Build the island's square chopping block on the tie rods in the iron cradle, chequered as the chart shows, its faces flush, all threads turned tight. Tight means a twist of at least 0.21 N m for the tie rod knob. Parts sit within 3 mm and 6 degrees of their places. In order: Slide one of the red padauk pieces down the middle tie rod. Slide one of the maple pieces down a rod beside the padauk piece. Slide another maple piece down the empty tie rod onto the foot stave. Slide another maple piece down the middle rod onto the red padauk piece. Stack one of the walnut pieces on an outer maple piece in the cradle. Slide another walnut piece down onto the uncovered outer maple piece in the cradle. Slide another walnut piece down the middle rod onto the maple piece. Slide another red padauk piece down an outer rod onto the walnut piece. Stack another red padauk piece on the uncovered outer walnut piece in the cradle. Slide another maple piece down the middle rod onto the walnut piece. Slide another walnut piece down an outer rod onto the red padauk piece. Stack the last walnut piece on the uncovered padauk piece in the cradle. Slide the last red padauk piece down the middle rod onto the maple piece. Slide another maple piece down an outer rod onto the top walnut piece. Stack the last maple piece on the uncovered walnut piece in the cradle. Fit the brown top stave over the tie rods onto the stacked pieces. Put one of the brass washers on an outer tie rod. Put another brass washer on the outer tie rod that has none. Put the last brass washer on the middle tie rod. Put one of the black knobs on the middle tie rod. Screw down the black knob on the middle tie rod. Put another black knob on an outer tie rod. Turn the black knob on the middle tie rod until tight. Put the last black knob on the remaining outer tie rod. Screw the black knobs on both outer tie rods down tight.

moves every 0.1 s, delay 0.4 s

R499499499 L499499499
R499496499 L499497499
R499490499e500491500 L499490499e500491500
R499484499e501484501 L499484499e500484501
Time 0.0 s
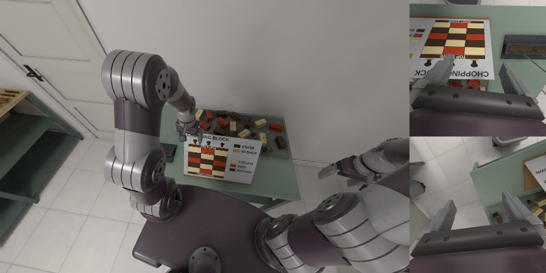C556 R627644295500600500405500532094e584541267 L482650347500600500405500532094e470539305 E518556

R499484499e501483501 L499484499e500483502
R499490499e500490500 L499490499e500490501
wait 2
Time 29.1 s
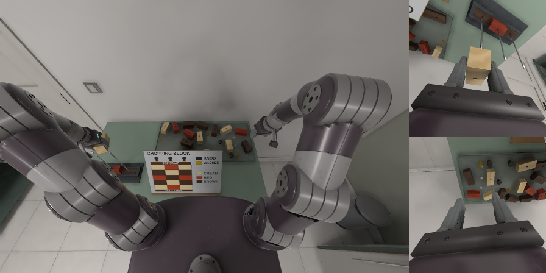C554 R566648358495596529401500485056e556542296 L379644341489594531404498472044e422541288 E500554

hold
hold
L501498498
L502498498
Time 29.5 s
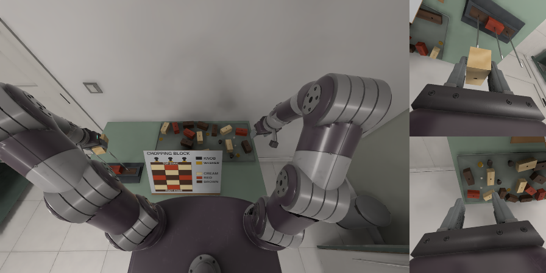C554 R566648358495596529401500485056e556542296 L378644340487594531404496473044e421541288 E500554

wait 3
L501512501506501501500
L501524502510501502500
L499524498507500503500
L499518497503500502500
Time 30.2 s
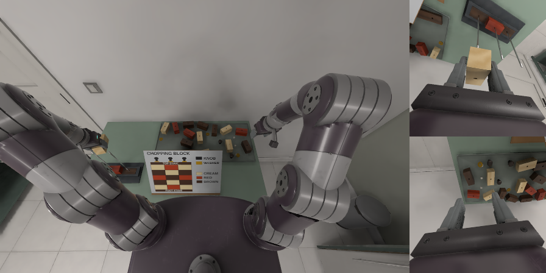C554 R566648358495596529401500485056e556542296 L378644340487594531404496473044e422541288 E500554

L501511498
L502504498
L501503498
L500505498
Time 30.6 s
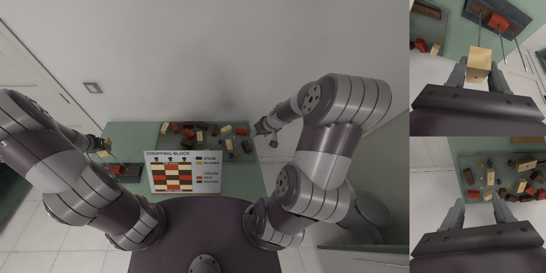C554 R566648358495596529401500485056e556542296 L378651341486591539404497473044e419545289 E500554

L501504498
L500502499
hold
hold
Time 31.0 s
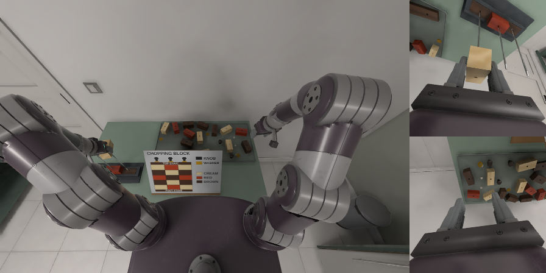C554 R566648358496596529401500485056e556542296 L378656341485590540404496473044e418548289 E500554

hold
hold
L501491499496500499500
L502486498493500498500
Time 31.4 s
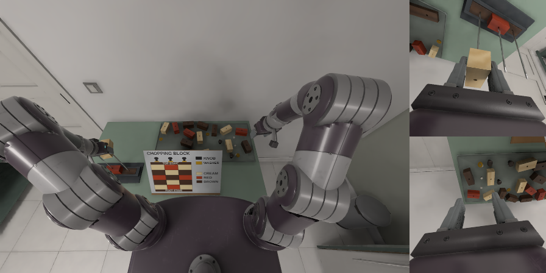C554 R566648358495596529401500485056e556542296 L378657341485590540404496473044e417549290 E500554

L501491497494500499500
hold
hold
hold
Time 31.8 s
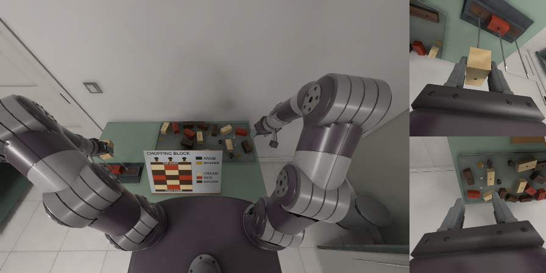C554 R566648358495596529401500485056e556542296 L378656341486591538404496473044e417547291 E500554

L501499499504500501500
L501501500508500502500e499502496
L501502499
L500502498
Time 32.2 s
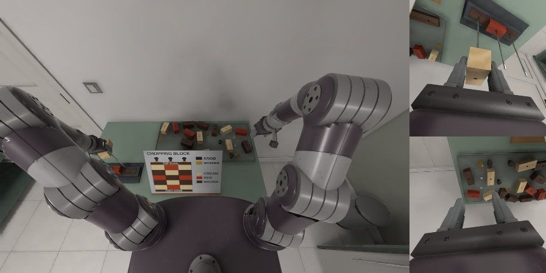C554 R566648358496596529401500485056e556541296 L378654340487593533404495474044e417545291 E500554

L500503499
L500505499
L501503498
L501500498
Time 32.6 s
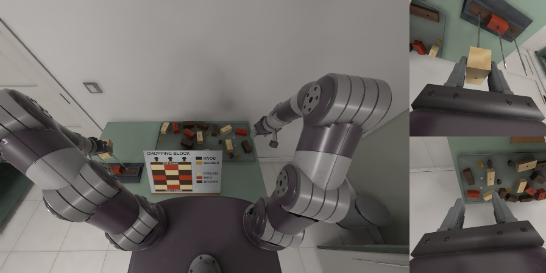C554 R566648358495596529401500485056e556542296 L378655340485591539404496473044e417546291 E500554

hold
hold
L501502500
L502505501
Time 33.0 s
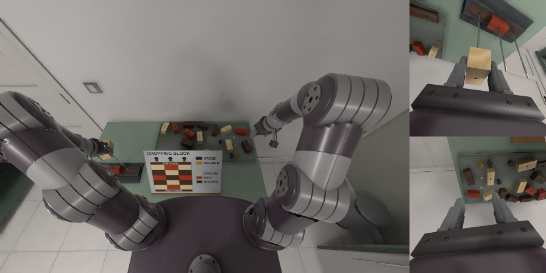C554 R566648358496596529401500485056e556542296 L378657340485591539404496473044e416548291 E500554

L501508501
L501511499501499500500
L503512498504488499500
L504511497506477498500
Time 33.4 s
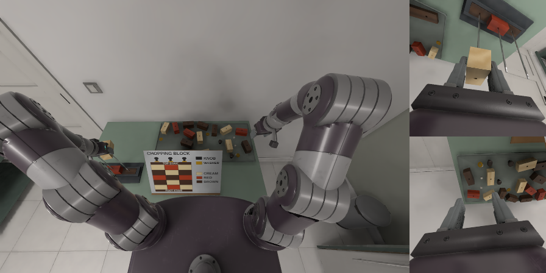C554 R566648358495596529401500485056e556542296 L378659340485591539404496473044e416548291 E500554

L505510498504473499500
L505510500501472500500
L504510501500471500500
L504510502500471500500
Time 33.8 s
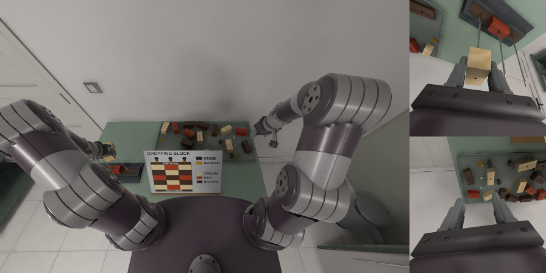C554 R566648358496596529401500485056e556542296 L378663341483590540406497466044e416552292 E500554

Re500499500 L503510502500472500500e515520505
L503510502500472500500
L502510502501472500500
L502510503501472501500
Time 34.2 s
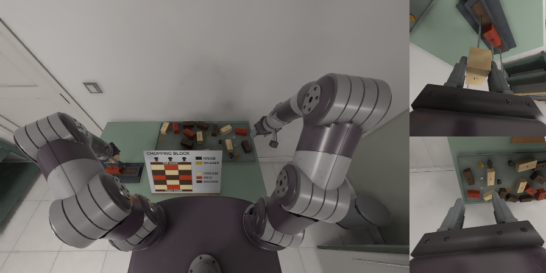C554 R566648358496596529401500485056e555542296 L380669341466589530433500426044e424560292 E500554

L501510504500472501500
L500510504500472500500
L500509503501472500500
L500511503501474500500
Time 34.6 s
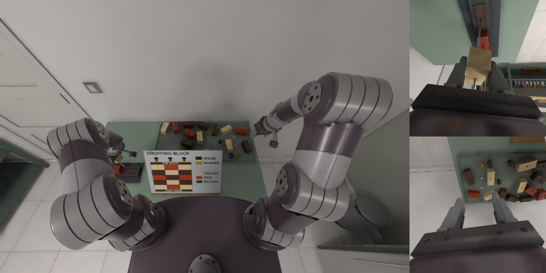C554 R566648358495596529401500485056e555541296 L381674343456589513471500404044e429568296 E500554

L500520501500485501500
L500529499500496501500
Re500499501 L500533499e497527507
Re500499502 L501533499e497529506
